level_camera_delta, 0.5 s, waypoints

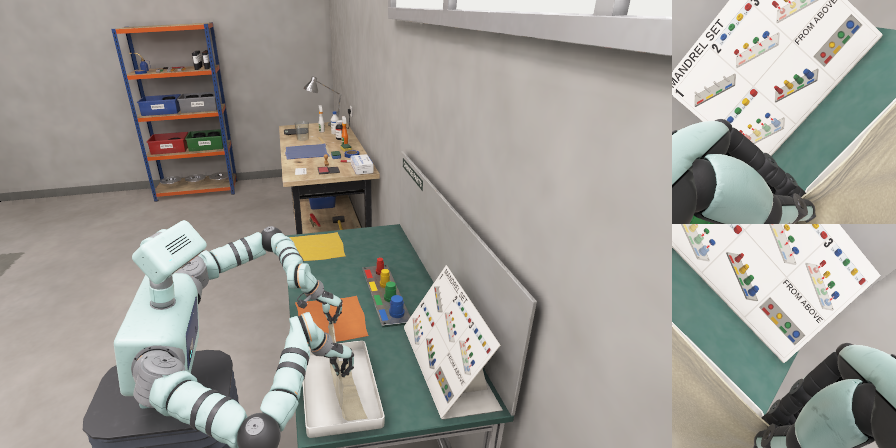R -24 938 934, 0 100 0, 99 0 11, 0, tips 12 29 106, 17 39 104, 4 41 107. L -50 937 1159, 1 100 0, -99 1 -12, 0, tips 15 -31 106, 16 -41 105, 4 -36 105. Base. Camera 1131, -2 45 89, 100 4 0

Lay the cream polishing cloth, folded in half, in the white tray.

R439574492500500500500t502516495i500492497m500494497 L429571492501501501500t498486495i501509497m500502499
